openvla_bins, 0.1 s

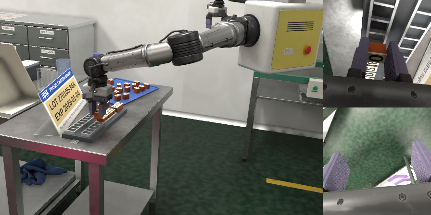R 305 -459 2068, -5 94 35, 86 -14 50, 94. L -234 17 1351, -5 94 35, -96 -15 25, 26. Base. Camera 572, 5 -94 -35

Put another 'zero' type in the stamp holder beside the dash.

128 128 128 128 128 128 255 128 130 129 128 128 128 61 128 128 128
